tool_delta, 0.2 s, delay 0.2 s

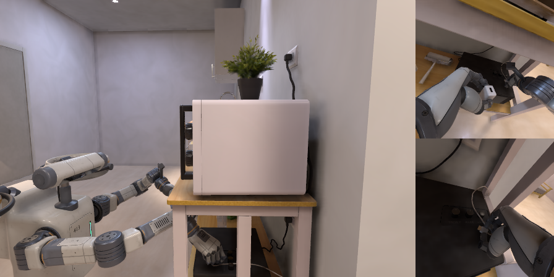R 24 566 844, 19 98 9, 83 -11 -55, 3, tips 18 33 106, 18 59 108, 7 44 64, -10 41 57, -22 41 52. L -122 436 1019, 16 60 -79, -95 -12 -28, 24, tips 15 -26 124, 24 -65 125, 6 -65 125, -10 -43 56, -22 -42 51. Camera 1067, 0 12 99, 100 0 0

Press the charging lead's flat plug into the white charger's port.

R501500497496503500497t501506497i501494497m500501499r499503498l500501499 L500500500500500500485t503471490i498516495m500515494r500500500l500500500
